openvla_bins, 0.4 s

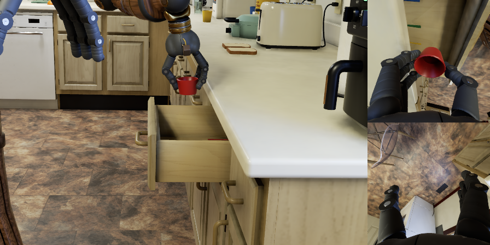R -184 -91 674, -3 96 28, 66 -19 73, 126, tips 0 -75 145, 23 74 147, 0 74 147, -23 74 147. L 13 -111 1420, 14 90 42, -99 16 0, 48, tips 0 35 145, 23 -25 147, 0 -30 146, -23 -14 146. Camera 500, 3 -96 -28

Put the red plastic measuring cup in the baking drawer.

128 128 128 128 128 128 255 128 128 128 128 128 128 128 128 128 128 128 128 126 185 148 128 128 128 67 128 128 128 128 128 128 128 128 128 128 128 128
